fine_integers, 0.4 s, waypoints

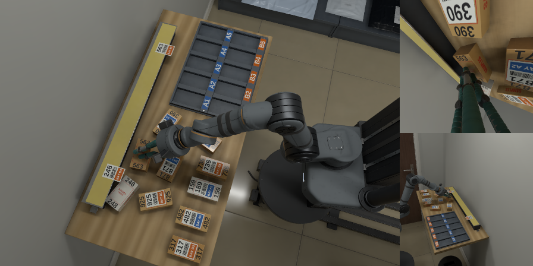R 754 96 0, 75 9 -66, -66 -8 -75, 15. Camera 516 374 1028, 3 -34 -94, -99 -10 0
75374,9609,-22,-18025,15959,-7193,1527

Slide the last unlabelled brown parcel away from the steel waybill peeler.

72426,9335,175,-18081,16028,-7131,1553
